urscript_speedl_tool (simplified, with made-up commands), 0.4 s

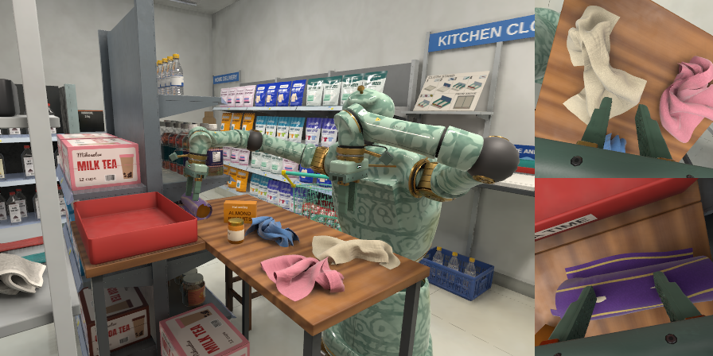R -275 305 1157, -15 98 -9, -52 0 85, 70. L 203 230 777, 0 100 0, -68 0 -74, 30. Base. Camera 374, 0 20 98, 100 -2 0

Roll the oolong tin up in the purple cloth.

right: speedl(in_tool([0.008, -0.001, -0.006, 0.00, 0.00, 0.00]), a=5)
right: rq_move(93)
left: speedl(in_tool([0.000, 0.000, 0.000, 0.00, 0.00, 0.00]), a=5)
left: rq_move(186)
set_base([0.000, 0.000, 0.000])
